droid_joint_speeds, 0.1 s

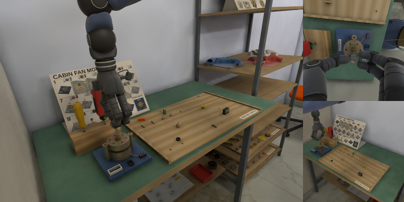R joints 93 11 -111 96 -69 2 -8, 717 80 150, -1 0 -100, -100 -3 1, 19, tips 0 -21 158, 15 21 161, -15 20 160. Torso joints 897. Base. Camera 193 267 445, 78 -50 -39, -56 -82 -7

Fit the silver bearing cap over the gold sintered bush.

[-0.03, -0.01, -0.02, -0.04, 0.02, -0.02, -0.03, 0.97, 0.000, 0.000, 0.000, 0.000, 0.000, 0.000, 0.000, 0.000, 0.000, 0.001, 0.000, 0.000, 0.00]
